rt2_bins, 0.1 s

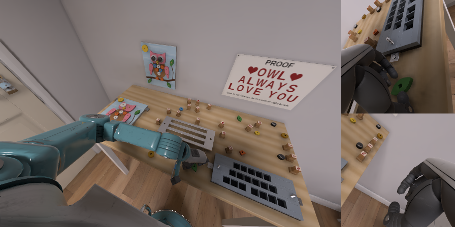R 330 -473 166, 0 0 -100, 99 -17 0, 9, tips 18 29 106, 18 64 108, 7 43 74. L 366 8 4, 0 0 -100, -58 81 0, 17, tips 17 -24 107, 17 -70 108, 6 -43 74. Base. Head 23 46. Camera 160 31 520, 64 27 -72, 39 -92 0

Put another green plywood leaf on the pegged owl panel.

0 128 128 128 128 128 128 230 128 128 128 128 128 128 128 128 128 128 128 126 128 128 128 209 128 128 128 128 128 128 128 128 128 128 128 128 128 128
